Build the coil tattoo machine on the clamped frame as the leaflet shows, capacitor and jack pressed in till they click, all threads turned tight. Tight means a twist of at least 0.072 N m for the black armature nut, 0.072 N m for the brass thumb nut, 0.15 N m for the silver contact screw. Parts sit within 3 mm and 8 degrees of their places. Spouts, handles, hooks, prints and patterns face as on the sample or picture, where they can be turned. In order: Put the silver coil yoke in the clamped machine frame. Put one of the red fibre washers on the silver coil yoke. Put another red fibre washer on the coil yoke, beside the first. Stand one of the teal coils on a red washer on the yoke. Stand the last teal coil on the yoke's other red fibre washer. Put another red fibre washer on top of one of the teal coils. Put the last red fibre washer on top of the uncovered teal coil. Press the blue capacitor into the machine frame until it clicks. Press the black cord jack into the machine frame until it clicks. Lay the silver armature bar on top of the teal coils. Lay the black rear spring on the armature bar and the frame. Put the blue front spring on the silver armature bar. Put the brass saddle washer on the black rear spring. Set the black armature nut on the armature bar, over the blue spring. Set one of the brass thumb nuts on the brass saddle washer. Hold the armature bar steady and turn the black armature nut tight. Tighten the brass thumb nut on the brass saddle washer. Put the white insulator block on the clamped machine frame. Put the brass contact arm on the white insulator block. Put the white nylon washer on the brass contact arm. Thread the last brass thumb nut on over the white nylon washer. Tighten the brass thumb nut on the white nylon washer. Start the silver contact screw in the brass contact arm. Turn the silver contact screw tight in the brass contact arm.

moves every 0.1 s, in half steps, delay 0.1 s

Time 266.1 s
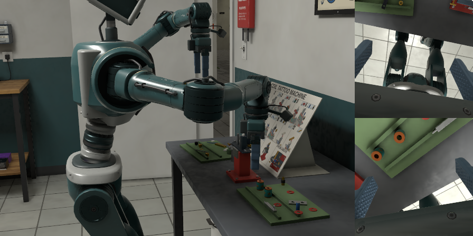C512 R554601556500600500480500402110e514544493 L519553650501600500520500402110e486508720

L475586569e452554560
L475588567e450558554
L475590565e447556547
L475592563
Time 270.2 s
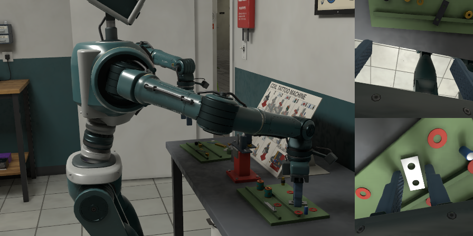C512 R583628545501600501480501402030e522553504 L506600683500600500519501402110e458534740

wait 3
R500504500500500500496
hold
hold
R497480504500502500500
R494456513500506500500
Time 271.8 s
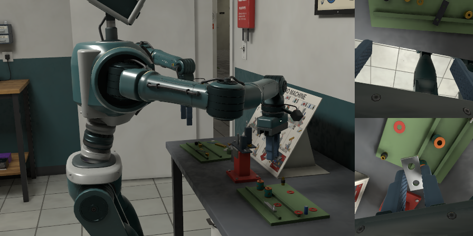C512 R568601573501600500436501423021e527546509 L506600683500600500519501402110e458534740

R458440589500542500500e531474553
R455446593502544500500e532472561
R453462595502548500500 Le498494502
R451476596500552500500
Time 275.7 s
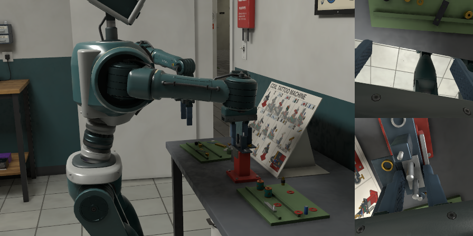C512 R550600614500600500402501480026e539545540 L506600683500600500519501402110e458534740

R517406476
R540436445500498500500
R558484415
R565526404500498500500
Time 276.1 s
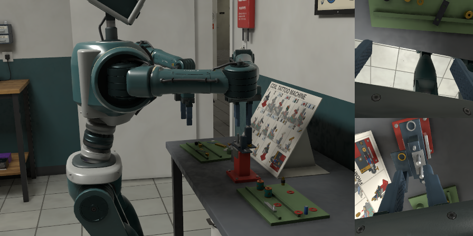C512 R554585608501600500402501480026e539539535 L506600683500600500519500402110e458534740

R565552408500498500500
R560568413
R558574417500498500500
R556578417500496500500
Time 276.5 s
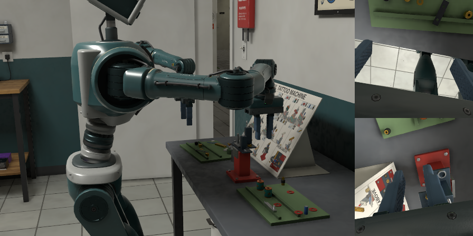C512 R569596586501600501402501479026e533545519 L506600683500600500519500402110e458534740

R555576421
R548568430
R540558441
R527546461500498500500
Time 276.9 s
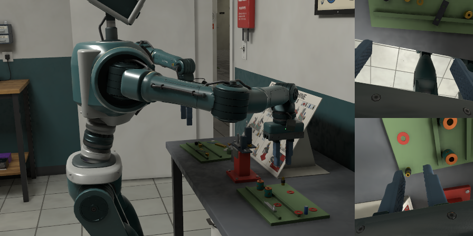C512 R579610572501600501403501477026e530549514 L506600683500600500519500402110e458534740

R513538480
R505520495
hold
hold
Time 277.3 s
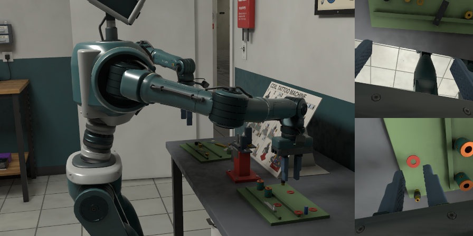C512 R583618566500600501403501476026e529552514 L506600683500600500519501402110e458534740

R500500502
hold
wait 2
R498500502
hold
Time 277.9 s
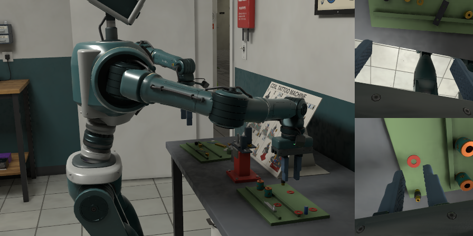C512 R583618566501600501403501476026e529552514 L506600683500600500519501402110e458534740

R500500500
hold
hold
R500514498498500498504
R503530496
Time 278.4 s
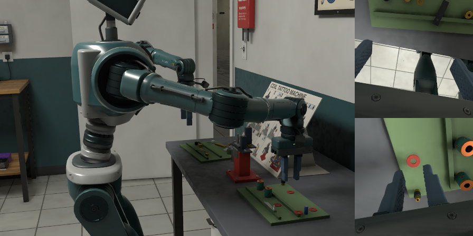C512 R583618566501600501403501476026e529552514 L506600683500600500519501402110e458534740

R500540498
R500540498500502500500
R500532500
R500522500
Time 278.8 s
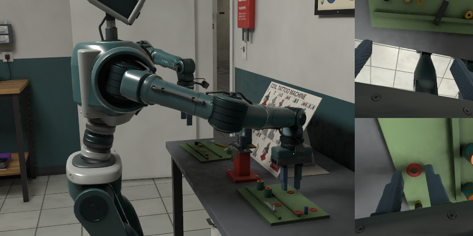C512 R583626566502600500403502477030e529555515 L506600683500600500519501402110e458534740

R500512502
R500504500
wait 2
R500504500500500500487
hold
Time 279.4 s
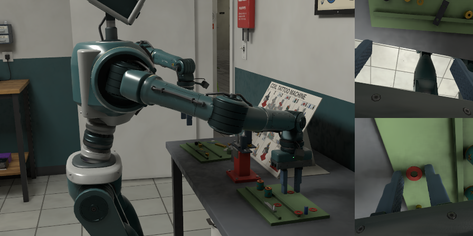C512 R583628566502600500403502477030e529557515 L506600683500600500519501402110e458534740

hold
hold
hold
R502504500500500500497
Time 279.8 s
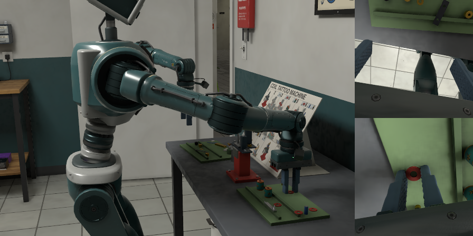C512 R583628566501600500403501477020e529557515 L506600683500600500519501402110e458534740

R502502500500500500497
R502502500500500500497
hold
R500490502
R497466506
R487438524
R467422548500498500500
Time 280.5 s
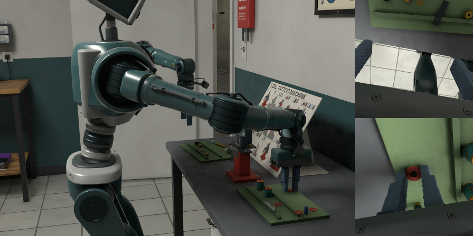C512 R583625566501600500403501477020e529555515 L506600683499600500519501402110e458534740

R455414567500496500500
R450412572500496500500
R450412572e519462527
R452412574500498500500e521456535
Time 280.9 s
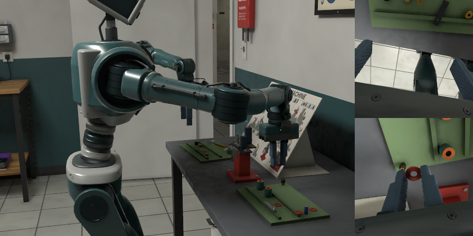C512 R573605581501600500403502475020e532547518 L506600683500600500519501402110e458534740

R449414576500496500500e522462543
R447420578
R442434585500496502500
R437456592500496502500
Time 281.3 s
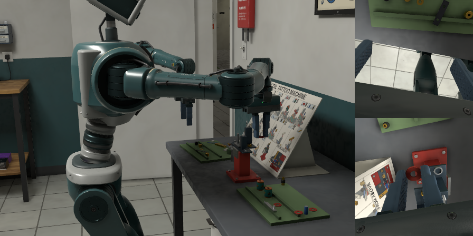C512 R562588597501600500404501473020e537540529 L506600683499600500519501402110e458534740

R442488585
R455524565502498500500
R473546539502498500500
R490546517
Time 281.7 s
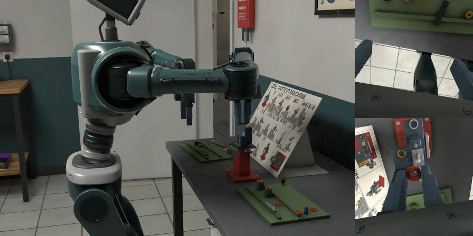C512 R551586612501600500404501471020e540540539 L506600683500600500519500402110e458534740

R497532504
R500516500
hold
hold
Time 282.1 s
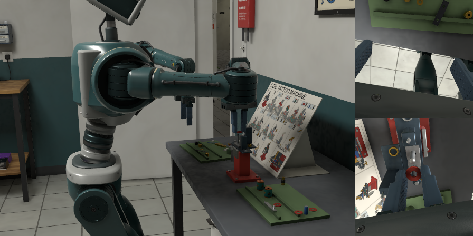C512 R550593614501600501405501470020e540543540 L506600683500600500519501402110e458534740

hold
hold
hold
R500498498
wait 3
R498502512
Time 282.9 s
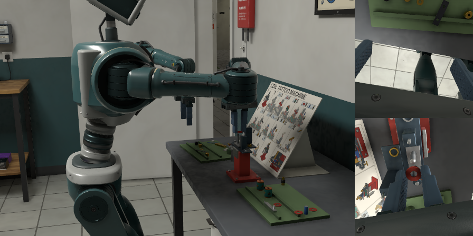C512 R550593614501600501405501470020e540543540 L506600683500600500519501402110e458534740

R495502522500500502500
R494502517
R497502506
R500504500
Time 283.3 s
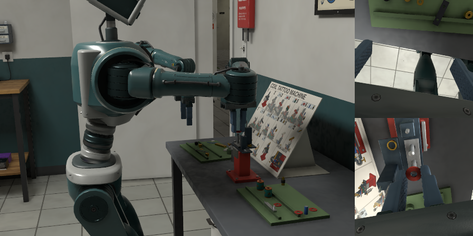C512 R549593617500600500405500470020e540543543 L506600683500600500519500402110e458534740

R500506500
R500508500
R500510500
R500516500
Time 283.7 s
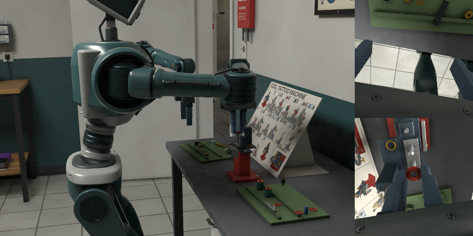C512 R549594617500600500405500470020e540544543 L506600683500600500519501402110e458534740

R500522500
R500524500
R500524500
R500524500
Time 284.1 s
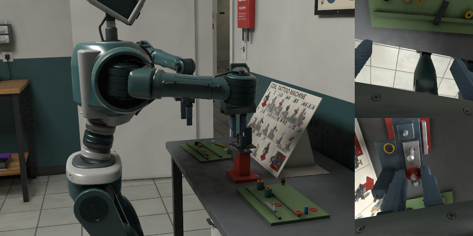C512 R549599617500600500405500470020e540547543 L506600683500600500519501402110e458534740

R500522500
R500514500
R500508500
hold
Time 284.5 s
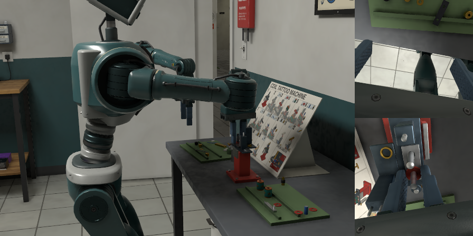C512 R549603617500600500405500470020e540548543 L506600683500600500519501402110e458534740

hold
R500500500500500500506
hold
hold
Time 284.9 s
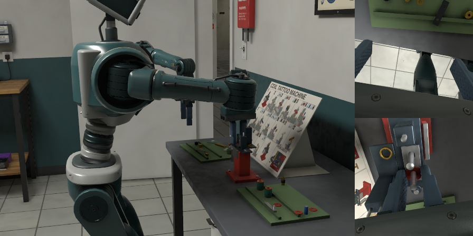C512 R549603617500600500405500470024e540548543 L506600683500600500519501402110e458534740

hold
R500496500
R500476500
R500450498
R505420495
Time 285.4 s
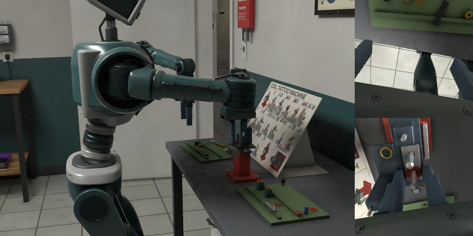C512 R549601617500600500405500470026e540547542 L506600683500600500519501402110e458534740

R511406481498498500500
R527428449498494500500
R544464415500492500500
R553494394500492500500
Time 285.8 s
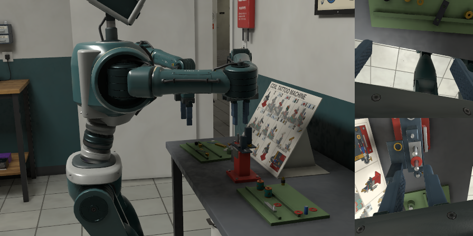C512 R552585612500600500405500468026e540539539 L506600683500600500519500402110e458534740

R553510394500490500500
R552524398498490500500
R550534402498492500500
R550544402500492500500
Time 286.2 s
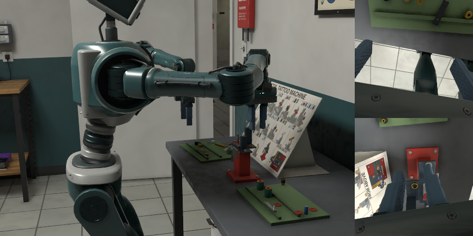C512 R563586590501600501407501462026e534540521 L506600683500600500519500402110e458534740

R549550404500492500500e469512445
R547554403500492500500
R547552405500492500500
R547552405500492500500
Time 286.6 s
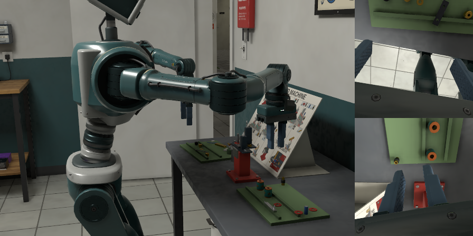C512 R573596569501600501410501457026e528544509 L506600683500600500519501402110e458534740

R549552406500492500500
R547552407498492500500
R544552411498492498500
R539546420500492498500
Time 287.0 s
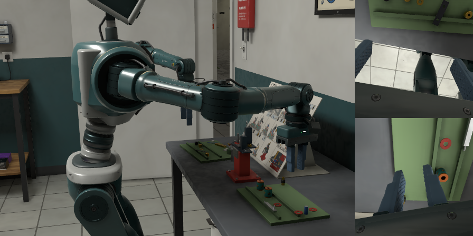C512 R583607549500600501412501452026e523547504 L506600683500600500519501402110e458534740

R533540434500494500500
R522534459500496500500
R511532481
R503518494
